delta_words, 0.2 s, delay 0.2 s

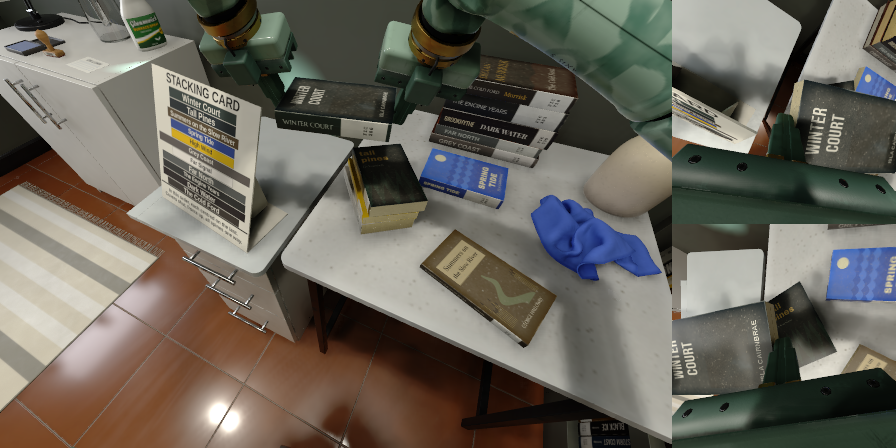R 98 227 395, -11 91 39, 98 17 -13, 0. L -90 227 436, 25 92 32, 95 -17 -25, 0. Base. Head 9 52. Camera 1189, 0 78 62, 100 0 0

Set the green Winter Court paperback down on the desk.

R left 12 down 12 near 107 cw 5 tipleft 2 open 1 L right 3 down 10 near 88 tipnear 1 cw 7 tipright 1 B500500500
